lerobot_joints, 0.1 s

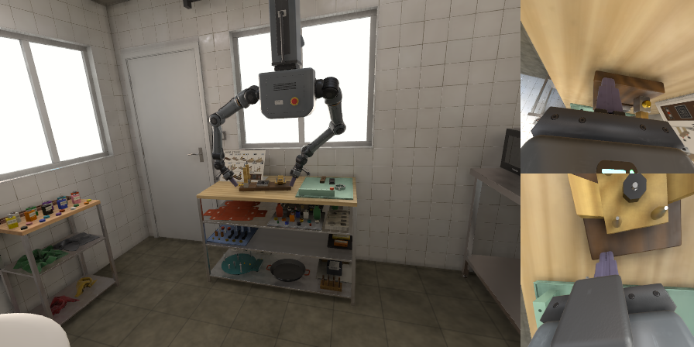R joints 45 11 -113 74 -28 -17 40, 260 59 43, -8 38 -92, 98 20 0, 0. L joints 17 68 -97 65 -1 38 17, 169 490 53, 11 -56 -82, 98 20 0, 0. Torso joints 762. Base. Camera -1673 -373 655, 91 32 -25, 32 -95 -7
{"right_j1.pos": 44.7, "right_j2.pos": 10.7, "right_j3.pos": -113.3, "right_j4.pos": 74.3, "right_j5.pos": -28.3, "right_j6.pos": -17.4, "right_j7.pos": 39.9, "right_grip.pos": 0, "left_j1.pos": 16.8, "left_j2.pos": 68.5, "left_j3.pos": -97.1, "left_j4.pos": 64.5, "left_j5.pos": -0.7, "left_j6.pos": 38.3, "left_j7.pos": 17.3, "left_grip.pos": 0, "t1.pos": 762.2, "forward.pos": 0.0, "left.pos": 0.0, "turn_left.pos": 0.0}

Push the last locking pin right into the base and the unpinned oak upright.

{"right_j1.pos": 43.6, "right_j2.pos": 9.2, "right_j3.pos": -113.5, "right_j4.pos": 71.6, "right_j5.pos": -27.6, "right_j6.pos": -16.8, "right_j7.pos": 39.2, "right_grip.pos": 5, "left_j1.pos": 16.8, "left_j2.pos": 68.7, "left_j3.pos": -97.1, "left_j4.pos": 64.5, "left_j5.pos": -0.7, "left_j6.pos": 38.4, "left_j7.pos": 17.3, "left_grip.pos": 0, "t1.pos": 761.5, "forward.pos": 0.0, "left.pos": 0.1, "turn_left.pos": 0.0}
